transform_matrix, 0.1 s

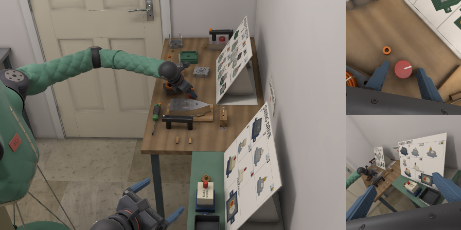R 709 -487 318, 61 76 -22, 71 -65 -27, 110. L 837 437 23, 49 30 -82, 52 -85 0, 54. Base. Camera 757 -1247 1151, -1 80 -60, 100 -3 -5
right matrix: 0.351 0.712 0.608 0.709 -0.005 -0.647 0.762 -0.487 0.936 -0.271 -0.224 0.318; gripper: 0.110
left matrix: 0.700 0.523 0.487 0.837 0.426 -0.853 0.302 0.437 0.573 -0.004 -0.820 0.023; gripper: 0.054
base: 0.000 0.000 0.000

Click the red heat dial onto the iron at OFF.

right matrix: 0.350 0.713 0.608 0.709 -0.005 -0.648 0.762 -0.487 0.937 -0.270 -0.223 0.317
left matrix: 0.700 0.522 0.488 0.840 0.426 -0.853 0.302 0.439 0.574 -0.004 -0.819 0.017
